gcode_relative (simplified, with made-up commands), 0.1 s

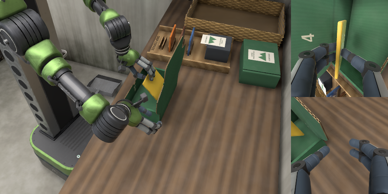R 655 -128 967, 38 61 -70, 86 -51 1, 39, tips 0 -29 145, 12 28 147, -12 28 146. L 524 66 941, 75 15 -65, -64 -12 -76, 3, tips 0 10 144, 12 -10 146, -12 -10 146. Base. Camera 933 -601 1687, -36 56 -74, 84 54 0

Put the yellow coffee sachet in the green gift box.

T1 G91 G1 X0.0 Y0.0 Z0.0 A0.0 B0.0 C0.0 S40.0
T2 G91 G1 X2.6 Y0.0 Z-11.7 A-0.1 B0.7 C0.1 S0.0
